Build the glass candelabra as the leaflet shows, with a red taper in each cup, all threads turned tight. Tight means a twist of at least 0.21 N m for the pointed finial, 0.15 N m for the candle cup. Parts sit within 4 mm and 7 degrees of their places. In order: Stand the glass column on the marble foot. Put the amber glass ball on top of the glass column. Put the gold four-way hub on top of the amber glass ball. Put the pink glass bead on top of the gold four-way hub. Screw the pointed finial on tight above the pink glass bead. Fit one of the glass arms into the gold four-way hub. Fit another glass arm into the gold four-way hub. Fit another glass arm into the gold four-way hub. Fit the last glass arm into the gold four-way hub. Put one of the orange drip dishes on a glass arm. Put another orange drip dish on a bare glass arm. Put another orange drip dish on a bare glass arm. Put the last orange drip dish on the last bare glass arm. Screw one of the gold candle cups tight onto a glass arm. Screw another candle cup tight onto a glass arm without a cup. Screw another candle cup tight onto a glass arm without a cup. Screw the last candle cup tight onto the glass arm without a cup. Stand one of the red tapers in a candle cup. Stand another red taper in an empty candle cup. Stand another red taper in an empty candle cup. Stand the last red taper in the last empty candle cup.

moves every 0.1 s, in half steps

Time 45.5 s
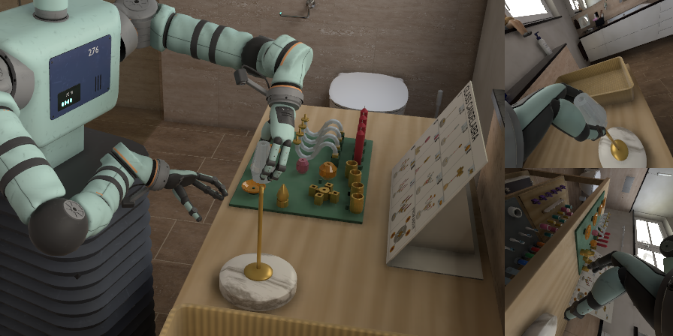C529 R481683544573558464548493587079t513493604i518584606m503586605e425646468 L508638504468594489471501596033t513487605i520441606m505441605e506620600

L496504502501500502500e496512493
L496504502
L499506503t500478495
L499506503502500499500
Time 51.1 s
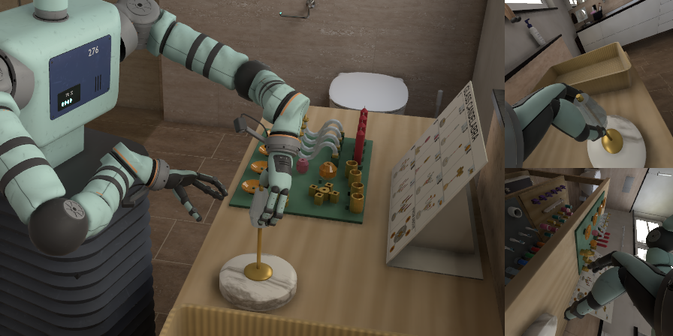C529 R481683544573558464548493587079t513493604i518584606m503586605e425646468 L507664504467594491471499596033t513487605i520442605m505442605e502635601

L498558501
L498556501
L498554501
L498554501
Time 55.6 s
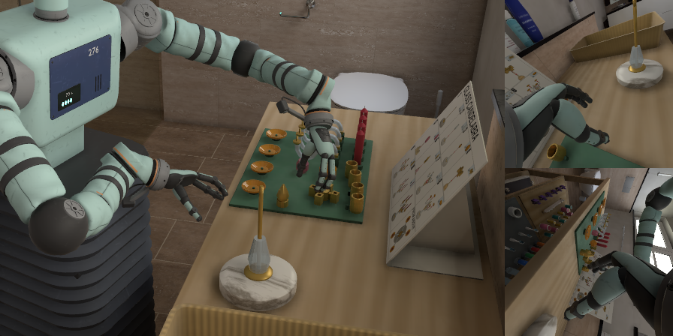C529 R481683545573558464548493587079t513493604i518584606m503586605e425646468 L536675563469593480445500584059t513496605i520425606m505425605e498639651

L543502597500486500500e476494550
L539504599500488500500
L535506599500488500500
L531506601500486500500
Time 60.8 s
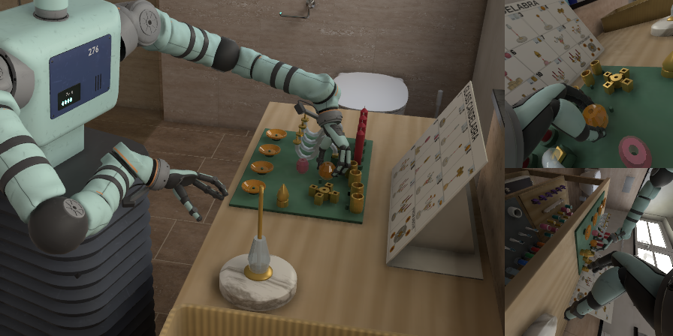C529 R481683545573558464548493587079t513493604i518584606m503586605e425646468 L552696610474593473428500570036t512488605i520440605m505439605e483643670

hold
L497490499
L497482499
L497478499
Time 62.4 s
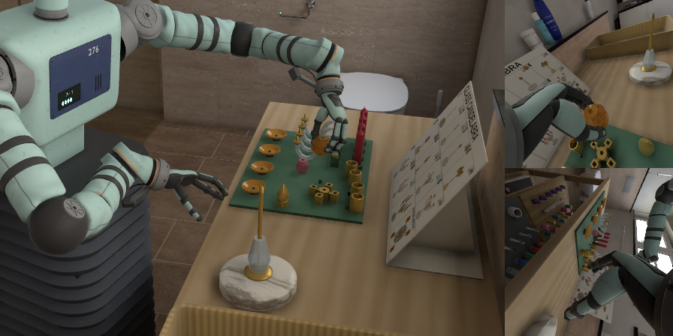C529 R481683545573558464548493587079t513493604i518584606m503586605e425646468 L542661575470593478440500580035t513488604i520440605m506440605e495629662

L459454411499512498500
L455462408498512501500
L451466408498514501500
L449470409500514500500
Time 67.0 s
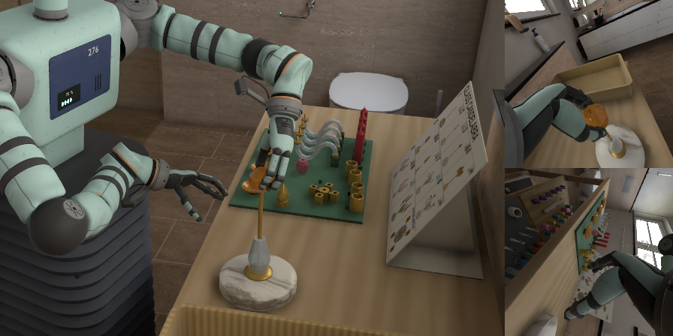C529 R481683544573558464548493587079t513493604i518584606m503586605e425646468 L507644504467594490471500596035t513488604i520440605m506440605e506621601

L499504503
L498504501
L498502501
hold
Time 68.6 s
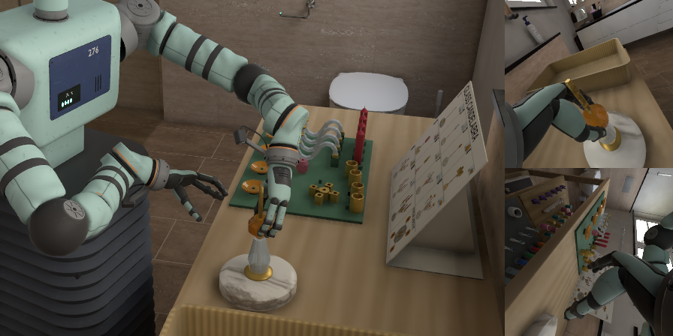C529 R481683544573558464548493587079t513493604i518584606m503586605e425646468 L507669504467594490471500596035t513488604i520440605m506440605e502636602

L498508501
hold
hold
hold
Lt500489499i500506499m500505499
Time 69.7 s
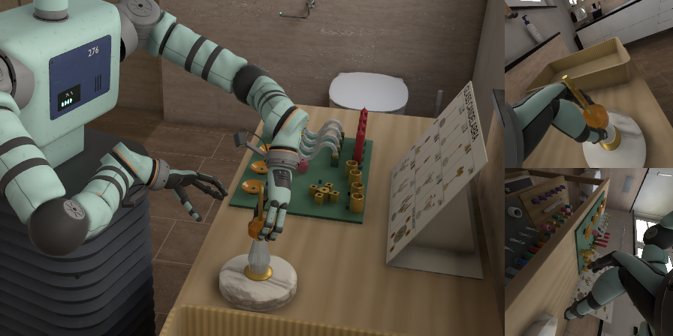C529 R481683544573558464548493587079t513493604i518584606m503586605e425646468 L507669504467594490471500596043t513492605i520436606m506436605e502637602

Lt500503500
Lt500500499
Lt500498500
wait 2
L499484503
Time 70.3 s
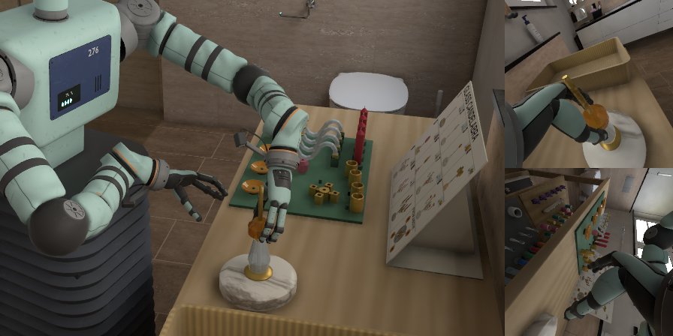C529 R481683544573558464548493587079t513493604i518584606m503586605e425646468 L507669504467594490471500596050t513492605i520430605m506430605e502637602

L499466503
L500450504
L502446513501496497500t500503500i500497500m500497500
L515472542502488495500t500508500i500491500m500491500
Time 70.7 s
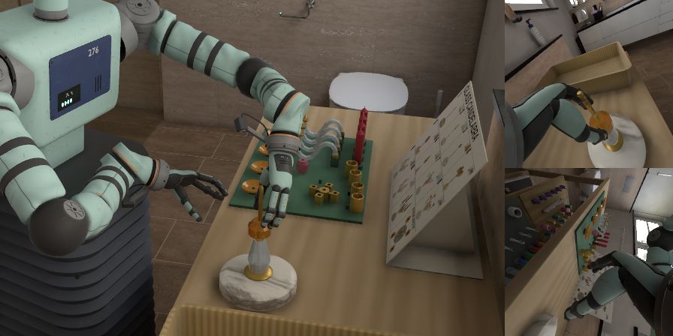C529 R481683544573558464548493587079t513493604i518584606m503586605e425646468 L508661505468594490470500595051t513493605i520429606m506429605e504632603

L529502570504482494500t500513500i500486500m500486500
L539520585504480491500t500515499i500488500m500485500
L541526589504478491500
L539524590506476490500i500496499
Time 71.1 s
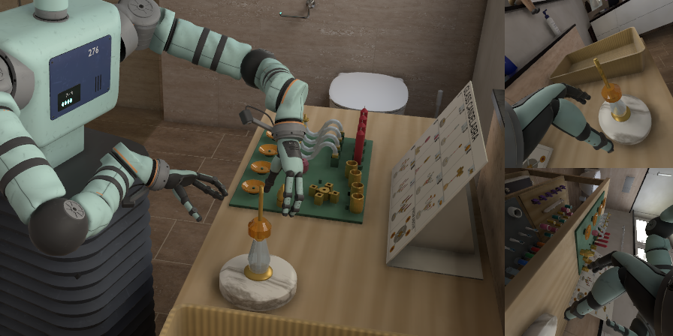C529 R481683545573558464548493587079t513493604i518584606m503586605e425646468 L517664522476596488456500590081t513508604i520414606m506413605e506633621

L538520588506476490500i500497499
L538516588507476492500
L541512589509476491500
L542510591509476491500
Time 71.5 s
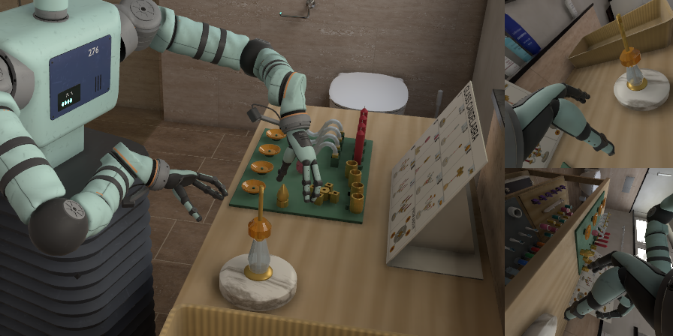C529 R481683545573558464548493587079t513493604i518584606m503586605e425646468 L526669542485598489439500580081t513510604i520412605m506412605e504632638

L542510591507476492500
L539512590507478492500
L538518588510476493500
L540522587510476493500
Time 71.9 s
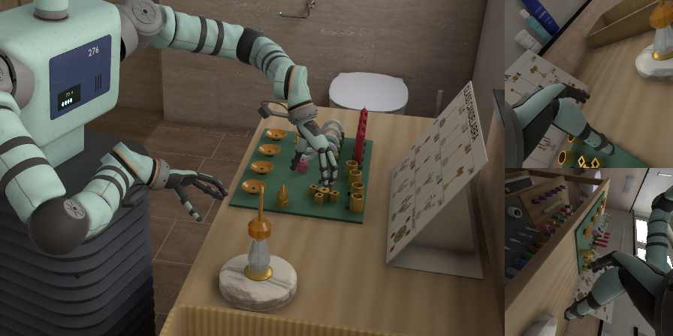C529 R481683545573558464548493587079t513493604i518584606m503586605e425646468 L536672562493599492426500567081t513510604i520412605m506412605e500630653

L539526585510478493500
L535528581510478493500
L531528574510480493500
L524530555506484495500
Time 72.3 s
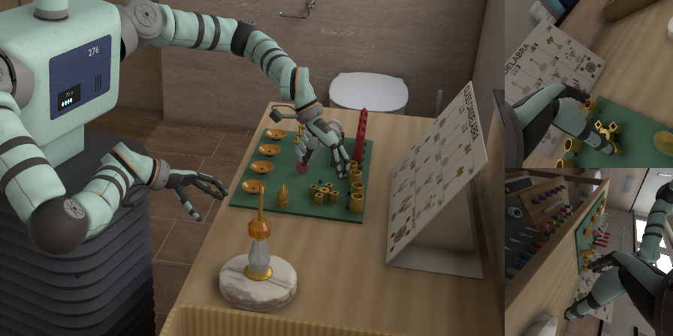C529 R481683545573558464548493587079t513493604i518584606m503586605e425646468 L545679580499600498416500554081t513510604i520412605m506412605e496628662

L514534536505490497500
L505532518504496498500
L500524504
L497512499
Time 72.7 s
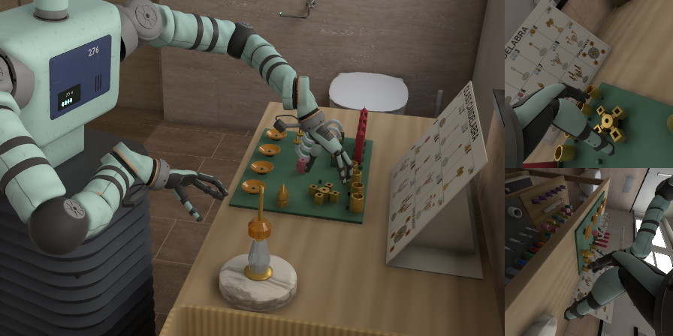C529 R481683545573558464548493587079t513493604i518584606m503586605e425646468 L547686586500600500414500550081t513510604i520412605m506412605e494631663

hold
hold
hold
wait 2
L498496496
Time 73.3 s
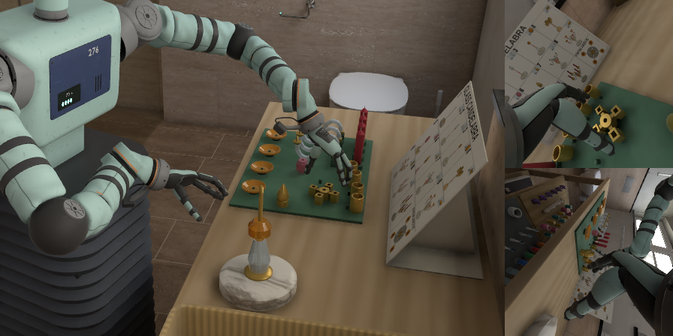C529 R481683545573558464548493587079t513493604i518584606m503586605e425646468 L547687585500600500414500550081t513510604i520412605m506412605e494631663

hold
L496496497
hold
hold
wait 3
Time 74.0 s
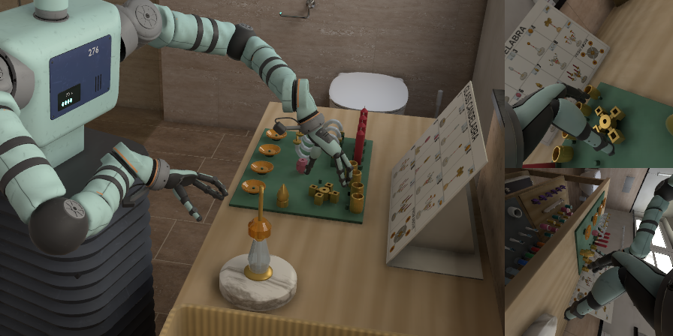C529 R481683545573558464548493587079t513493604i518584606m503586605e425646468 L547687585500600500414500550081t513510604i520412605m506412605e494632663

L498508501
L498520501500498500500
L497532499
L497536499
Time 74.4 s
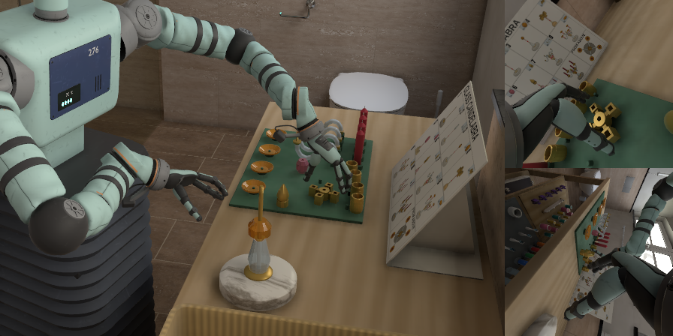C529 R481683545573558464548493587079t513493604i518584606m503586605e425646468 L547693585500600500413500550081t513510604i520412605m506412605e493634662

L497530499
L498522501
L497510499
hold
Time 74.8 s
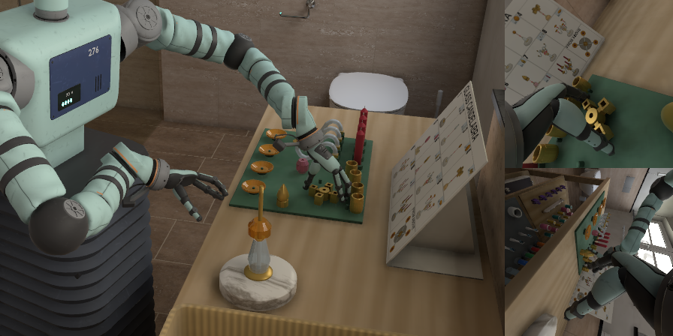C529 R481683545573558464548493587079t513493604i518584606m503586605e425646468 L547697585500600500413500550081t513510604i520412605m506412605e493638661

hold
Lt500494501i500503501m500503500
Lt500492501i500505501m500505500
hold
Lt499500500i500502500m500505500
Lt500501500i500496499m500505500
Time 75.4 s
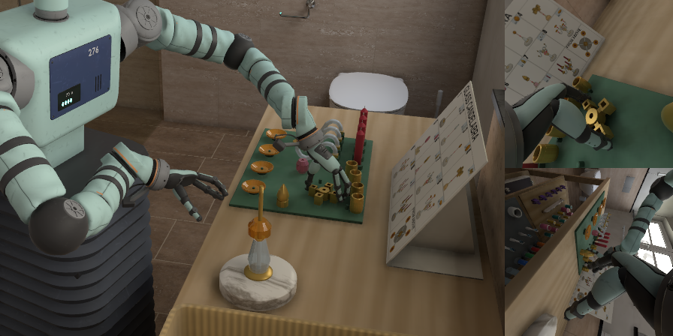C529 R481683545573558464548493587079t513493604i518584606m503586605e425646468 L547697585500600500413500550075t513505604i520418606m506417605e493638661

Lm500505500
Lm500505500
Lm500505500
Lm500501500
Lt500489502i500504501m500504500
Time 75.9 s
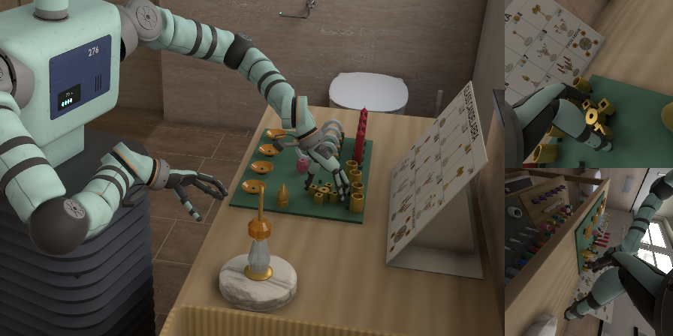C529 R481683545573558464548493587079t513493604i518584606m503586605e425646468 L547697585500600500413500550076t513506604i520413605m506422605e493638661

Lt500479502i500509502m500508499
Lt501471501i499512503m500513499
Lt500475501m499515499
Lt500476499i499508501m499516498
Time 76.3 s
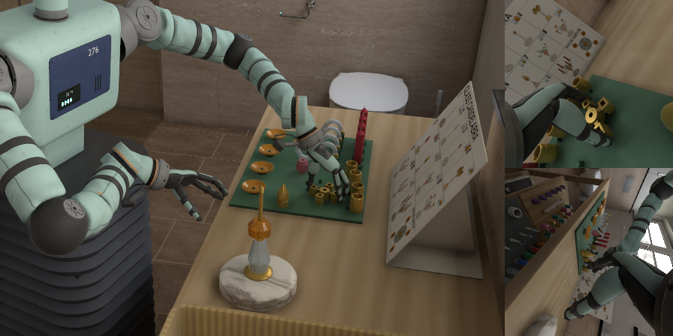C529 R481683545573558464548493587079t513493604i518584606m503586605e425646468 L547697585500600500413500550068t513501605i519419607m505421605e493638661

Lt500476500i500509502
Lm500516498
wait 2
L497492499
L497484499
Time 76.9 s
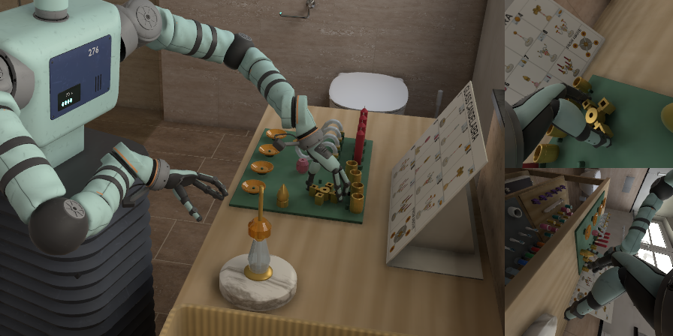C529 R481683545573558464548493587079t513493604i518584606m503586605e425646468 L547697585500600500413500549068t513501605i520419607m505422605e493637661

L497478499
L497474499i499509502m500511499
L496464497t502477498i498517501m501501500
L495452494500502500500t503481498i498517501m500502500
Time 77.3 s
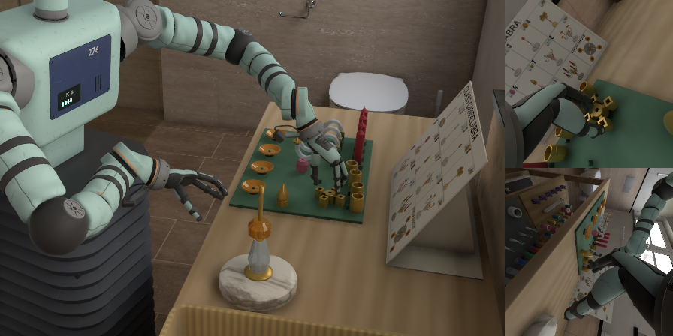C529 R481683545573558464548493587079t513493604i518584606m503586605e425646468 L547690585500600500413500550034t513480605i519430608m505436604e493635662

L487444480500506500500t502482494i499512497m500509498
L479438459500510500500t501485494i500510496m500514497
L473434447500512500500t499504501i501509499m500499502
L480454461500508500500t499506503i501505500m500499503
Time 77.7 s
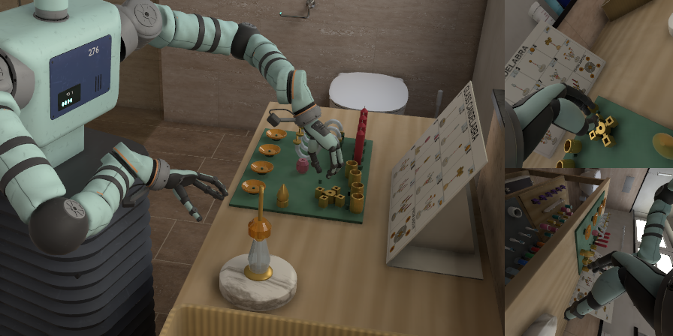C529 R481683545573558464548493587079t513493604i518584606m503586605e425646468 L543678576501600500417501556016t514471602i520442605m505443604e497630660

Li501503501m500500503
Lt499500501i500505500
L498496501t500497501i500506500m500505500
Li500506500m500506500
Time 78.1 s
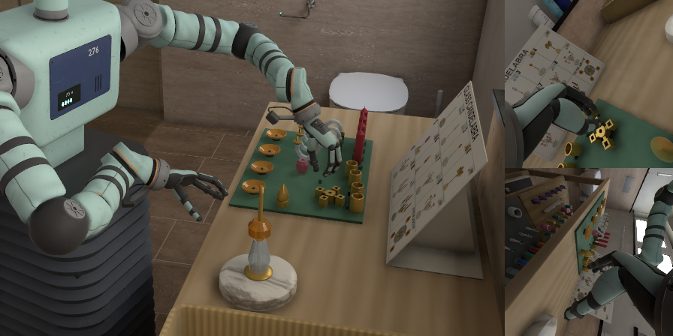C529 R481683545573558464548493587079t513493604i518584606m503586605e425646468 L543677576500600500417500556013t513473605i520447606m505446606e497629659

Lt500496500i500506500m500506500
Lt500495500i500506500m500506500
Lt500494500i500506500m500506500
Lt500497500i500505500
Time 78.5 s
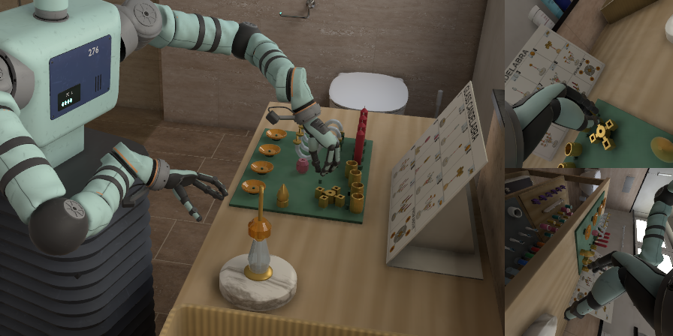C529 R481683545573558464548493587079t513493604i518584606m503586605e425646468 L543677576500600500417500556001t513467605i520454606m505453606e497629659

L497498499500504500500t500507499i500492499m500493499
L498498501500508500500t500514499i500489499m500486499
L499496503500514500500t500519500i501478500m500483500
L501496502500520500500t500520500i500480500m500481500
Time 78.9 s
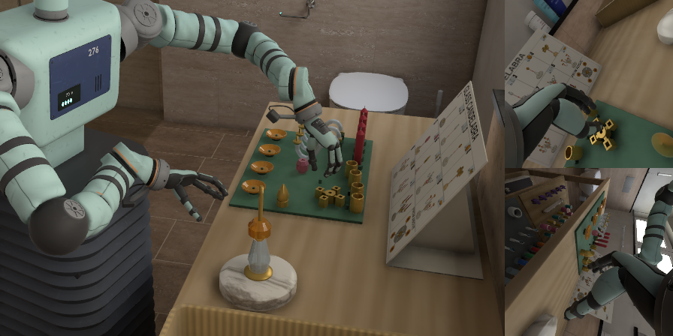C529 R481683545573558464548493587079t513493604i518584606m503586605e425646468 L543677576500600500422500563030t513482605i521439606m505439605e497629660

L502498504500526500500t500519500i500480500m500482500
L503498505500532500500t500519500i499482500m500481500
L505498504499536498500t500516500i499485500m500482500
L505498504499536498500t500514499m500487500
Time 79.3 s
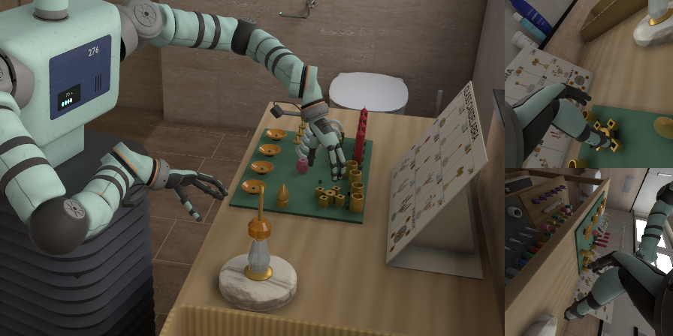C529 R481683545573558464548493587079t513493604i518584606m503586605e425646468 L544678577501600500440501580075t513504605i520416606m505416606e497627661

L505498504500536500500i500493499
L505496504500538500500
L503498505500538500500
L503498505500538500500
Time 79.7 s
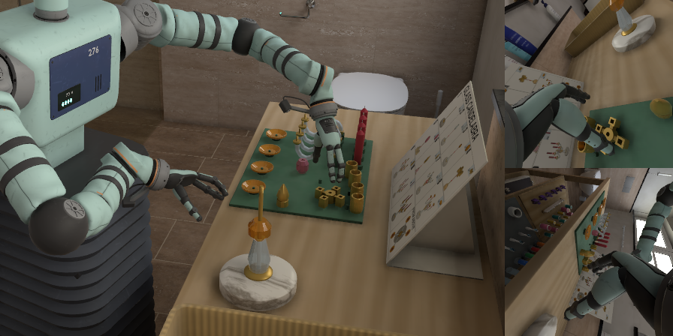C529 R481683545573558464548493587079t513493604i518584606m503586605e425646468 L545678578500600500465501594081t513510603i520413605m505412605e497627661

L504498503500538500500
L504500503502536499500
L503500505502536499500
L503498505500538500500
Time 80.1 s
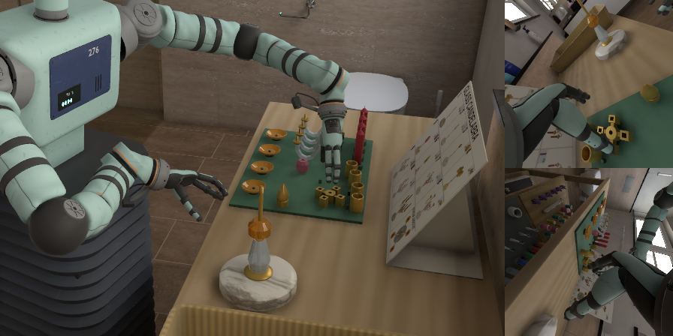C529 R481683545573558464548493587079t513493604i518584606m503586605e425646468 L547678579500600500493500600081t513510603i520413605m505412605e498629657

L505498504500538500500
L504500503500536500500
L502500504502536499500
L503498505502536499500
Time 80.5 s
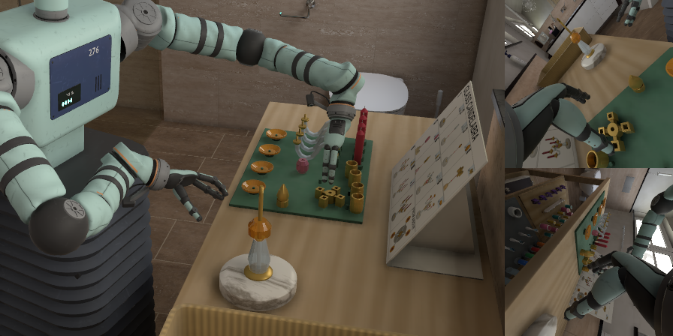C529 R481683545573558464548493587079t513493604i518584606m503586605e425646468 L548679580500600500522500598081t513510603i520413605m505412605e501631651

L505498504500538500500
L505500504502538499500
L502500504502536499500
L502500504502534499500
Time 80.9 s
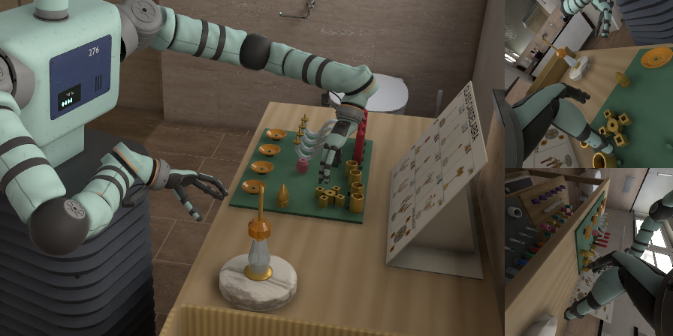C529 R481683545573558464548493587079t513493604i518584606m503586605e425646468 L549680581500600499548500588081t513510603i520413605m505412605e504631643

L502506504502528499500
L501516502502520499500
L498524501500512500500
L498526501500506500500
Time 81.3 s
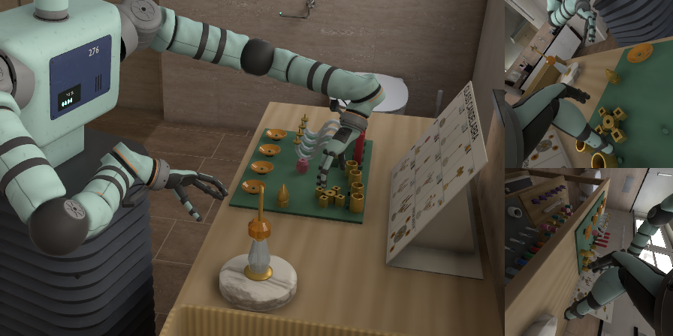C529 R481683545573558464548493587079t513493604i518584606m503586605e425647468 L550685582500600499560501580081t513510603i520413605m505412605e505633637

L498518501
hold
hold
hold
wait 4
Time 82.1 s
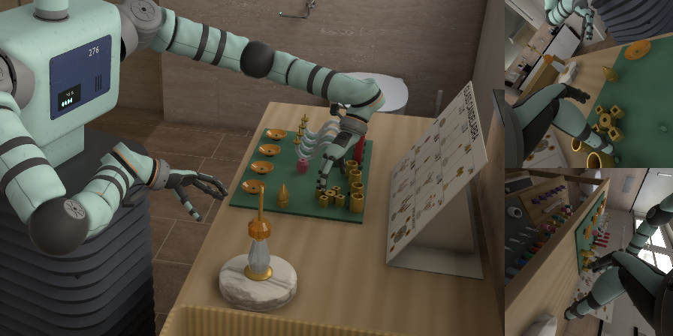C529 R481683545573558464548493587079t513493604i518584606m503586605e425646468 L550686582500600500560500580081t513510603i520413605m505412605e505634635

L495508498
L495522498
L496532500
L496536500502498499500
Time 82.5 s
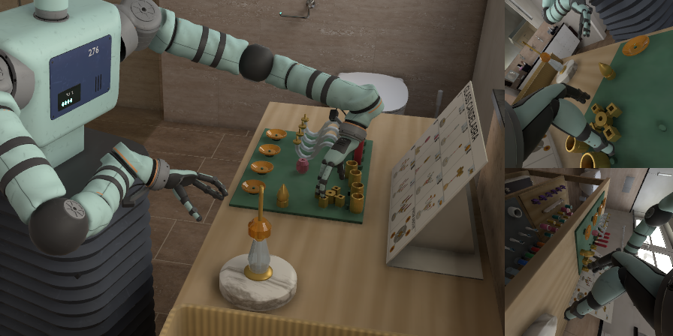C529 R481683545573558464548493587079t513493604i518584606m503586605e425646468 L550691582500600500560500580081t513510603i520413605m505412605e504636634

L495530498
L497520499
L497508499
hold
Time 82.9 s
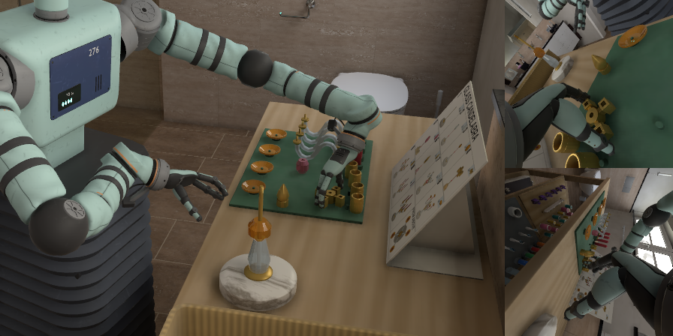C529 R481683545573558464548493587079t513493604i518584606m503586605e425646468 L550697582500600500560500580081t513510603i520413605m505412605e503638632

hold
Lt500494501i500502500m500502500
Lt500491501i500504500m500504500
Li500503500m500504500
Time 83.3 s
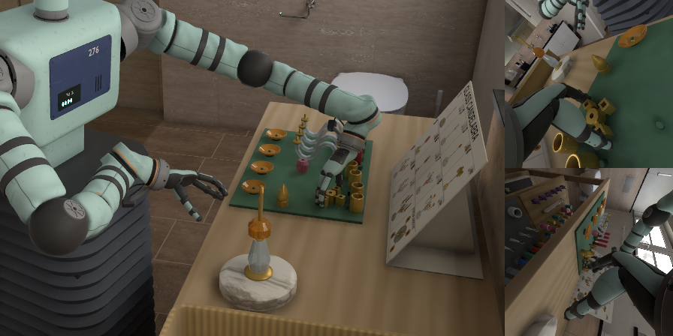C529 R481683545573558464548493587079t513493604i518584606m503586605e425646468 L550697582500600500560500580075t513504604i520417606m505414605e503638632

Lt500495500i500496499m500505500
Lt500501500m500505500
Lm500505500
Lm500505500
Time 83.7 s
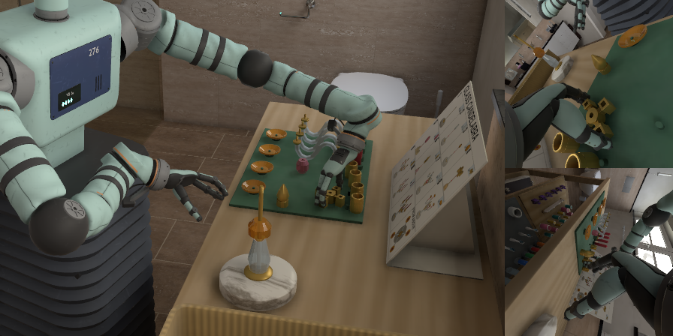C529 R481683545573558464548493587079t513493604i518584606m503586605e425646468 L550697582500600500560500580075t513505604i520413605m505420605e503638632

Lm500501500
Lt500489501i500504501m500503500
Lt500479501i500509502m500508499
Lt501472500i500512503m500512499
Lm500514499
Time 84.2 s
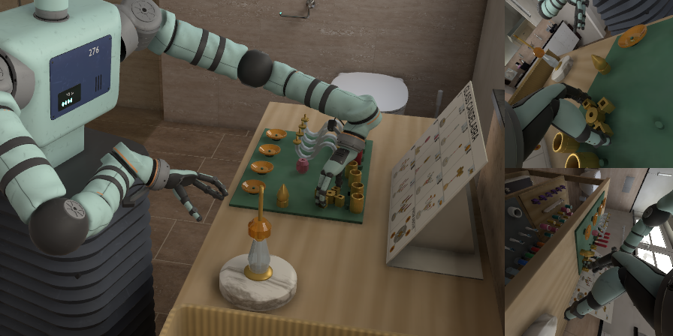C529 R481683545573558464548493587079t513493604i518584606m503586605e425646468 L550697582500600501560499580068t513499605i520418606m505420605e503638632

Lt500475499i499510502m500516499
hold
hold
L497492499
L497484499
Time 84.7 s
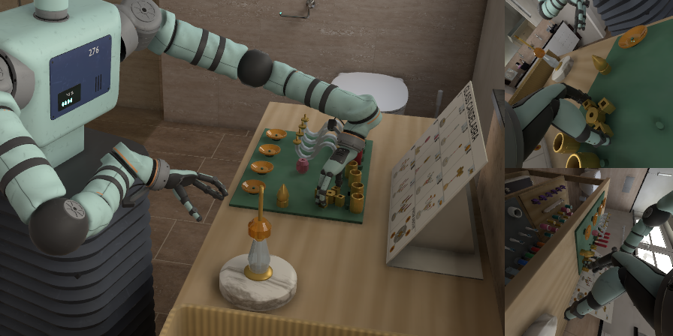C529 R481683545573558464548493587079t513493604i518584606m503586605e425647468 L550696582500600500560500580067t513499605i520418606m505422605e503638632

L497478499
L496476500
L495466498t503476497i499517501m500501500
L494456496500498500500t503478496i499514500m500503499
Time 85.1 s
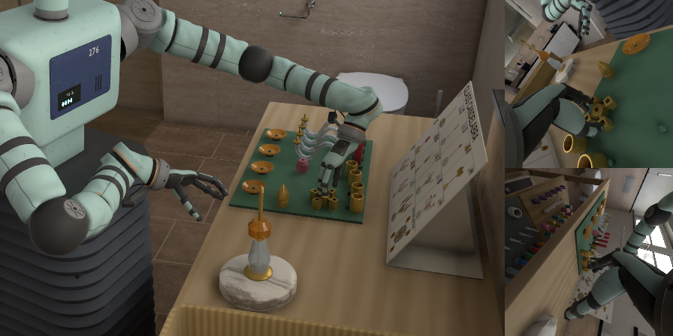C529 R481683545573558464548493587079t513493604i518584606m503586605e425646468 L550690581500600500559499581032t513477604i519430608m505434604e504636634

L487444480500492500500t502482494i500514497m500510498
L476436463500486500500i500509497m500512498
L475444461500486500500t498507503i501490499m500501502
L485470479t498509504i501491500m500501502
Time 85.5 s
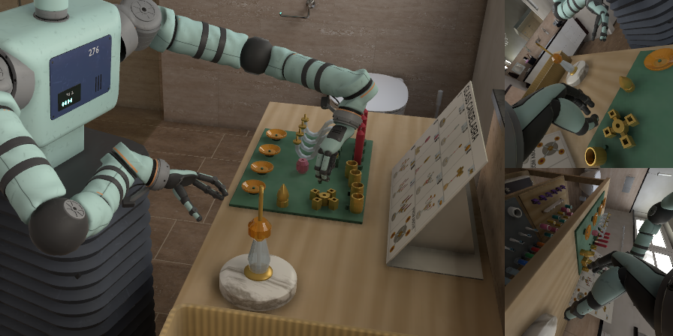C529 R481683545573558464548493587079t513493604i518584606m503586605e425646468 L546679575501600501552499585019t514469602i520433606m505442604e504632639

Lt498508504i501498500m500502502
Lt500500501i500504499
L497496499500500500500t500497501i500505500m500505500
L497496499t500496500i500505500m500505500
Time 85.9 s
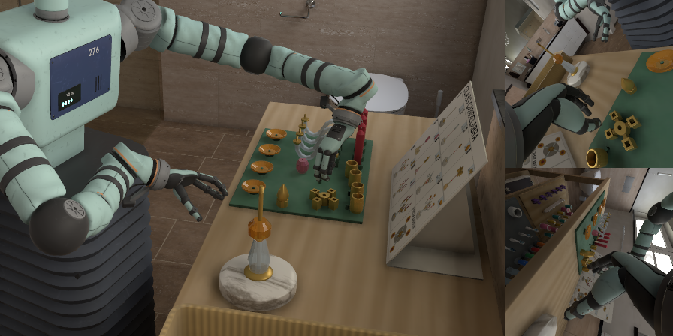C529 R481683545573558464548493587079t513493604i518584606m503586605e425646468 L546679575501600501552499585019t513472605i520435605m505447605e504632639

Lt500496500i500505500m500505500
Lt500496500i500505500m500505500
Lt500496500i500505500m500505500
Lt500496500i500505500m500505500
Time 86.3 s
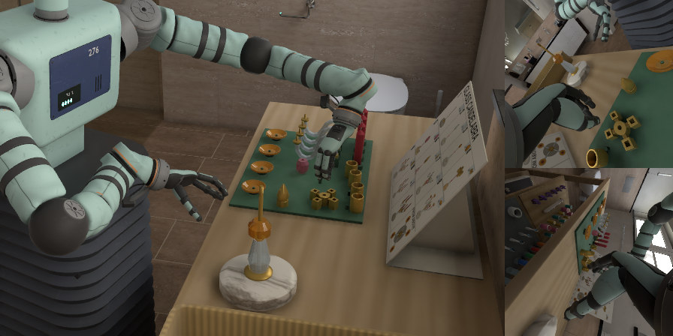C529 R481683545573558464548493587079t513493604i518584606m503586605e425646468 L546679575501600501552499585008t513468605i520441605m505453605e504632639

Lt500495500i500505500m500505500
Li500505500m500505500
Lt500499500i500506500m500501500
L496498502500498500500t500511500i500501500m500490500
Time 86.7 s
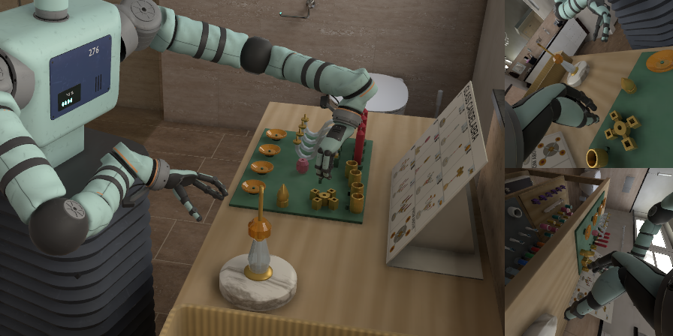C529 R481683545573558464548493587079t513493604i518584606m503586605e425646468 L546679575500600501552499585001t513465605i520447605m505456606e504632639

L496500502500492500500t500516500i500494500m500485500
L496502502500486500500t500520500i500487500m500483500
L497504504500482500500t500520500i500484500m500481500
L498506505499478498500t500517500i500485500m500483500
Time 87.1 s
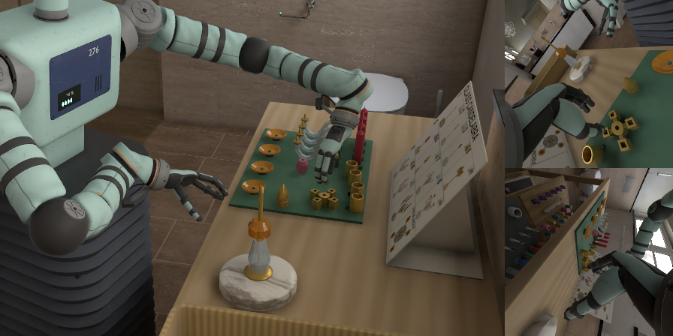C529 R481683545573558464548493587079t513493604i518584606m503586605e425646468 L546680575500600501542499591040t513487605i520433606m505435606e503633642

L498510505499474498500
L498512505498470501500t500506499
L499512507498466501500
L499512507500468500500
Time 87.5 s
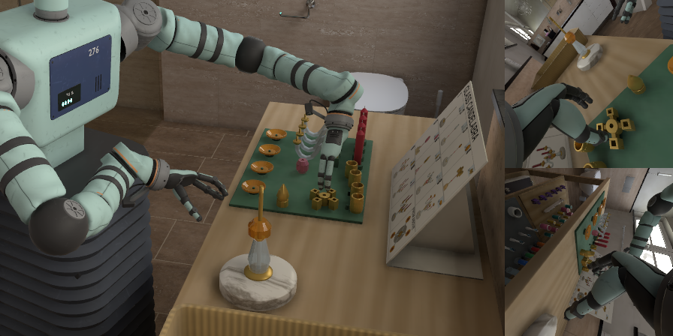C529 R481683545573558464548493587079t513493604i518584606m503586605e425646468 L546684577500600500519500598056t513495604i520426605m505427606e501635648

L498510505500470500500
L497510504500474500500
L497508504500478500500
L497504504499484498500
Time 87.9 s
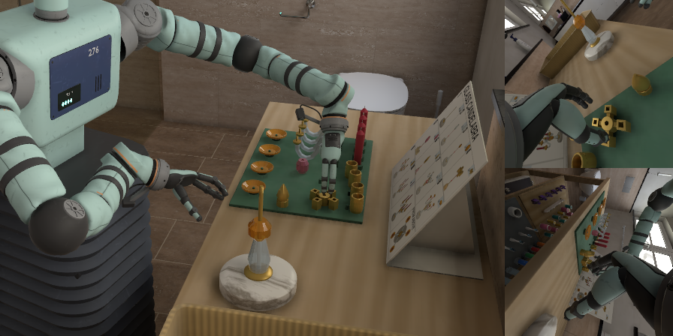C529 R481683545573558464548493587079t513493604i518584606m503586605e425646468 L546686578500600500500500600056t513495604i520426605m505426606e498636652

L497502504499488498500
hold
L497498499500498500500
hold
hold
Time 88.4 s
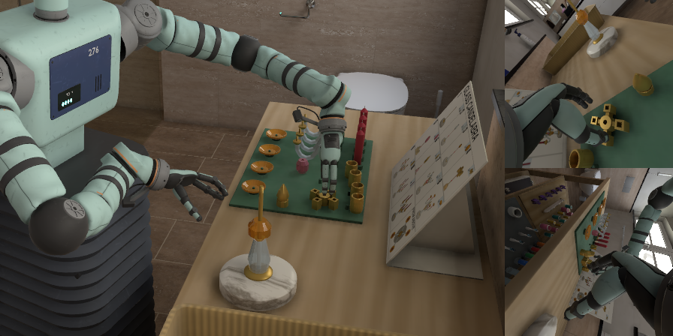C529 R481683545573558464548493587079t513493604i518584606m503586605e425646468 L546687578500600500496500600056t513495604i520426605m505426606e498636654

hold
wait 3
L497508499
L497522499
L497532499
